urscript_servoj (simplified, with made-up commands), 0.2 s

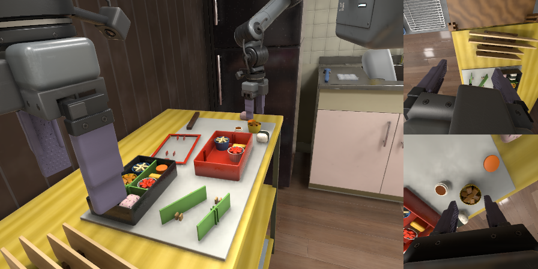R joints 86 73 -119 131 -65 -21 -3, 283 -334 938, 0 0 -100, -57 -82 0, 53. L joints 142 64 -143 112 -78 17 -166, 420 420 1151, 0 0 -100, 90 -43 0, 94. Torso joints 683. Base. Camera 244 593 1279, 24 -88 -41, -97 -23 -8
right: servoj([1.5016, 1.2817, -2.0705, 2.2793, -1.1361, -0.3727, -0.0460])
right: rq_move(111)
left: servoj([2.4775, 1.1142, -2.5038, 1.9532, -1.3644, 0.2971, -2.8897])
left: rq_move(0)
set_torso([0.683])
set_base([0.000, 0.000, 0.0000])

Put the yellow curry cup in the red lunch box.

right: servoj([1.4775, 1.2569, -2.1116, 2.2464, -1.0737, -0.4011, -0.0711])
right: rq_move(90)
left: servoj([2.4742, 1.1149, -2.5050, 1.9537, -1.3610, 0.2939, -2.8891])
set_torso([0.685])
